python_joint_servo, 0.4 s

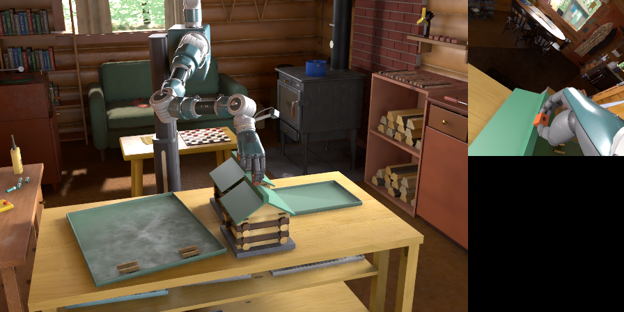R joints -27 61 46 80 35 -72 46, 310 -758 220, 0 0 -100, 28 -96 0, 17, tips 14 30 124, 24 61 126, 7 62 125, -10 42 56, -22 42 51. Torso joints 824. Base. Camera 310 -2214 810, -4 94 -34, 100 4 -2
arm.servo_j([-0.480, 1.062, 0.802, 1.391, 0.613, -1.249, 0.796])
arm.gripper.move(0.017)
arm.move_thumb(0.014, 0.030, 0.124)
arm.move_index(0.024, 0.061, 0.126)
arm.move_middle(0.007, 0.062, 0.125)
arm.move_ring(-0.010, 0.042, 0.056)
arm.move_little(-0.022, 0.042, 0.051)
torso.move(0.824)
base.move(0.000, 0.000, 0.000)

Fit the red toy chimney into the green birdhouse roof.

arm.servo_j([-0.479, 1.063, 0.802, 1.390, 0.614, -1.250, 0.795])
arm.gripper.move(0.021)
arm.move_thumb(0.014, 0.027, 0.124)
arm.move_index(0.024, 0.064, 0.126)
arm.move_middle(0.006, 0.065, 0.126)
